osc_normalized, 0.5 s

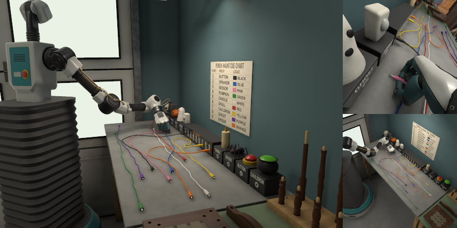R 385 -616 -3, 15 -19 -97, -78 -62 0, 1, tips 18 34 106, 19 56 108, 6 45 63, -10 43 56, -22 42 50. Base. Camera -1053 -1220 419, 91 37 -19, 37 -93 -2

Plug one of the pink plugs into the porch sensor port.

[0.001, -0.002, -0.007, 0.000, 0.000, 0.000, 1.00, 0.004, 0.023, -0.010, 0.007, -0.022, -0.011, 0.000, 0.000, 0.000, 0.000, 0.000, 0.000, 0.000, 0.000, 0.000, 0.000, 0.000, 0.000]
